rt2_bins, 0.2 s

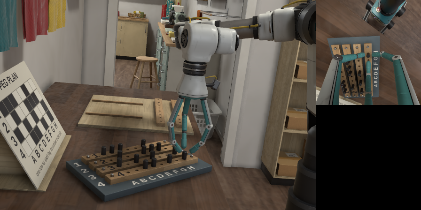R 396 53 69, 0 0 -100, -12 99 0, 26, tips 0 -19 200, 17 9 200, -16 10 200. Base. Camera 471 1026 453, 1 -96 -27, -100 -3 9

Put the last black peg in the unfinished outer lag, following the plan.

0 124 125 161 128 128 128 178 128 119 128 135 132 128 121 132 128 128 128 128
